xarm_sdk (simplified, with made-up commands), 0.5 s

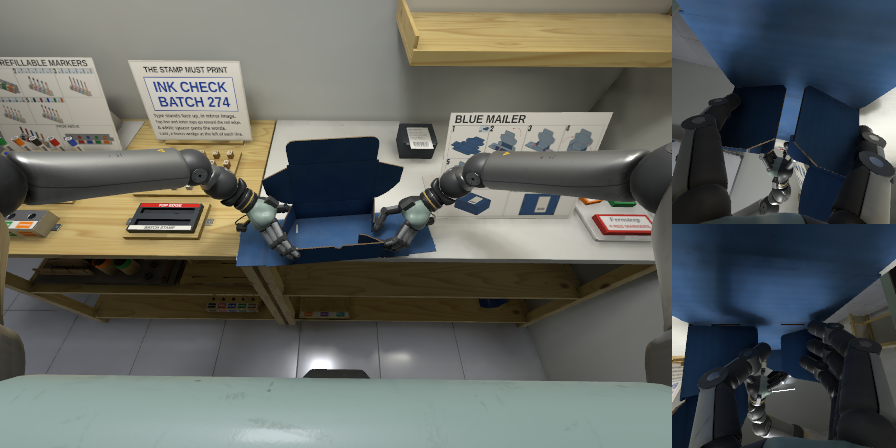R 530 -120 39, -23 71 -66, -95 -30 0, 42, tips 0 -24 143, 23 35 147, 0 35 147, -23 26 146. L 529 121 41, -12 -66 -74, 99 1 -17, 126, tips 0 89 136, 23 -58 150, 0 -79 143, -23 -85 139. Base. Head 1 55. Camera 127 1 669, 57 1 -82, 1 -100 0
right.set_servo_cartesian([530.4, -120.0, 39.5, 179.7, 48.5, -72.8])
right.set_gripper_position(281)
right.move_thumb(0.0, -24.4, 142.8)
right.move_index(23.0, 34.9, 147.0)
right.move_middle(0.0, 34.9, 146.9)
right.move_ring(-23.0, 25.6, 146.0)
left.set_servo_cartesian([529.0, 120.6, 41.3, -167.2, 40.7, 99.2])
left.set_gripper_position(850)
left.move_thumb(0.0, 88.6, 136.3)
left.move_index(23.0, -58.0, 150.2)
left.move_middle(0.0, -78.8, 142.9)
left.move_ring(-23.0, -85.3, 139.1)
base.move(0.0, 0.0, 0.0)
head.move(0.6, 55.0)

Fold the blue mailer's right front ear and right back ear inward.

right.set_servo_cartesian([533.9, -118.1, 39.9, 180.4, 48.2, -73.0])
right.set_gripper_position(431)
right.move_thumb(0.0, -40.5, 144.9)
right.move_index(23.0, 29.9, 146.0)
right.move_middle(0.0, 30.0, 145.9)
right.move_ring(-23.0, 38.5, 146.3)
left.set_servo_cartesian([523.2, 117.1, 38.2, -166.4, 41.2, 97.5])
left.move_thumb(0.0, 63.0, 147.3)
left.move_index(23.0, -54.6, 150.8)
left.move_middle(0.0, -68.1, 146.3)
left.move_ring(-23.0, -69.3, 146.4)
base.move(-0.1, 0.0, 0.0)
